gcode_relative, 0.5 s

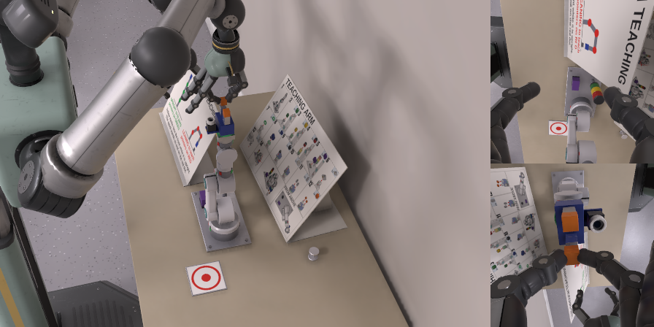R 475 3 483, -3 2 -100, -100 0 3, 8, tips 0 -14 143, 23 87 142, 0 12 144, -23 88 141. L 421 250 323, 1 0 -100, 100 -2 1, 65, tips 0 42 145, 23 -102 129, 0 -41 147, -23 -102 129. Base. Camera 171 -1122 1432, 22 67 -71, 96 -28 3

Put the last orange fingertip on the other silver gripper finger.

T1 G91 G1 X-0.6 Y-0.2 Z-5.3 A0.0 B-0.1 C0.5 S0.0
T2 G91 G1 X-0.3 Y-0.1 Z0.2 A0.0 B0.0 C0.0 S65.8
